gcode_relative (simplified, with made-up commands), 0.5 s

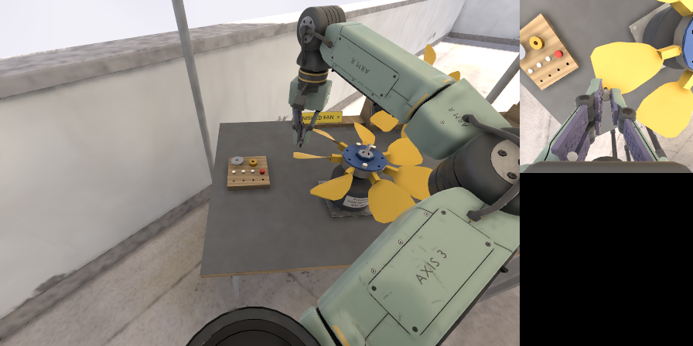R 713 -156 239, 0 0 -100, -52 -85 0, 10. Base. Camera 238 -6 559, 73 -5 -69, -7 -100 0

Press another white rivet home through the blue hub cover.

G91 G1 X-34.0 Y-117.6 Z0.9 A0.4 B-0.4 C-11.0 S0.0
